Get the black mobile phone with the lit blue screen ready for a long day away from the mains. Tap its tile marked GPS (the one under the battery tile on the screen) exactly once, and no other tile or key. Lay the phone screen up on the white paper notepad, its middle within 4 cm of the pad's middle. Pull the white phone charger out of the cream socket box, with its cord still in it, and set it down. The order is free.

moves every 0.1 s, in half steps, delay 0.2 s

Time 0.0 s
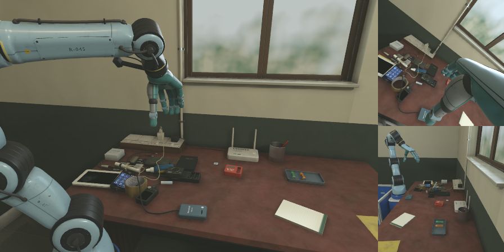C520 R475557432500600500523500597114t518487647i525624648m505625649r485625645l467623622e370514369

hold
R492514507
R478534518
R460562533500498500500
R446584545
R434600554500496500500
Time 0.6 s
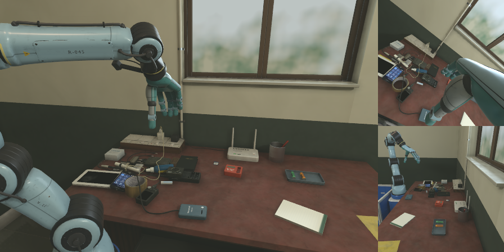C520 R473561434500600500523500597114t518487647i525624648m505625649r485625645l467623622e369514368

R430608557
R427610559503496499500
R427612559503496499500
R427612559
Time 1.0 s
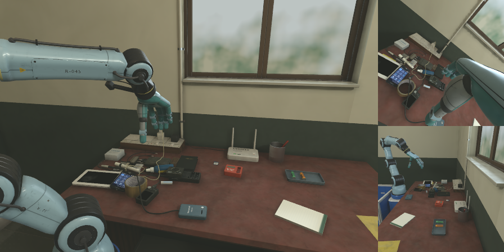C520 R463577443500600499521501598114t518487647i525624648m505625649r485625645l467623622e370518354

R427612559503496499500
R427612559
R427612559
R429610559502498501500
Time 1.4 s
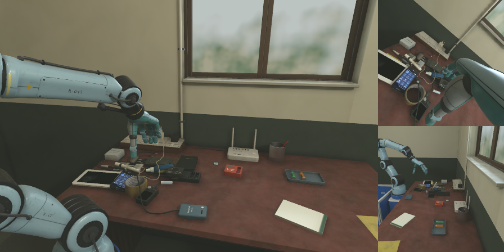C520 R451596453500600499519501598114t518487647i525624648m505625649r485625645l467623622e381519340

R430608557502496501500
R436596551e589488530
R447578541e569494533
R463552527
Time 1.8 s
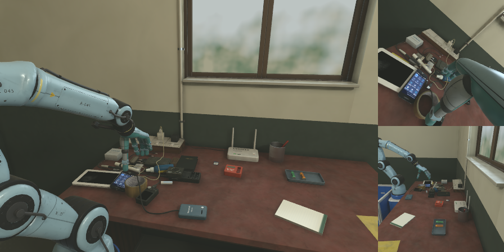C520 R440614462500600499517501598114t518487647i525624648m505625649r485625645l467623622e399516337

R479528516
R492510507
hold
hold
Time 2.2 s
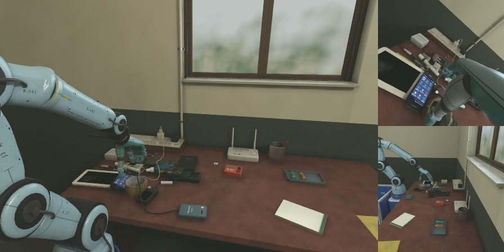C520 R434622467500600499517501599114t518487647i525624648m505625649r485625645l467623622e409515342

hold
Rt508505502i500504499m500501500
Rt544531501i502518492m500511498r500505499l500501500
Rt568567484i504534480m500527495r498514495l497505497
Rt560596460i506540471m500541486r496535482l492512492
